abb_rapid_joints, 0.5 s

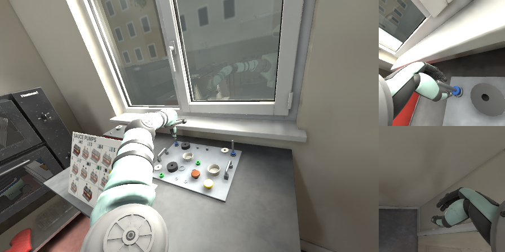R joints 118 37 -71 41 103 -97 70, 721 -148 321, 0 1 -100, 98 -19 0, 22, tips 13 22 105, 20 56 105, 5 57 106. L joints 79 93 -111 39 123 -49 56, 415 827 72, 1 0 -100, -25 -97 0, 21, tips 13 -23 105, 20 -57 105, 6 -57 105. Torso joints 182. Base. Head 59 20. Camera 154 82 510, 40 80 -44, 84 -52 -18
T_ROB_R: MoveAbsJ [117.7,37.0,-70.9,40.9,103.2,-97.1,69.9], vmax, fine, tool0;
T_ROB_R: g_MoveTo 21.7;
T_ROB_R: Set_thumb [12.8,22.4,104.7];
T_ROB_R: Set_index [19.8,56.3,105.2];
T_ROB_R: Set_middle [5.0,57.1,105.6];
T_ROB_L: MoveAbsJ [79.0,93.3,-110.6,38.7,123.0,-48.6,55.9], vmax, fine, tool0;
T_ROB_L: g_MoveTo 21.2;
T_ROB_L: Set_thumb [12.9,-22.7,104.8];
T_ROB_L: Set_index [19.9,-56.5,105.2];
T_ROB_L: Set_middle [5.5,-56.5,105.5];
Set_torso [182.0];
Set_base [0.0,0.0,0.0];
Set_head [58.8,20.3];

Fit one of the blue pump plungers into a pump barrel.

T_ROB_R: g_MoveTo 21.8;
T_ROB_R: Set_thumb [12.9,22.0,104.8];
T_ROB_R: Set_index [19.6,56.1,105.9];
T_ROB_R: Set_middle [5.0,57.0,105.6];
T_ROB_L: MoveAbsJ [78.7,93.6,-110.7,39.7,122.2,-47.1,56.0], vmax, fine, tool0;
T_ROB_L: g_MoveTo 3.3;
T_ROB_L: Set_thumb [13.0,-30.8,104.8];
T_ROB_L: Set_index [19.9,-47.6,105.2];
T_ROB_L: Set_middle [5.5,-47.0,105.5];
Set_base [0.1,-0.2,0.0];
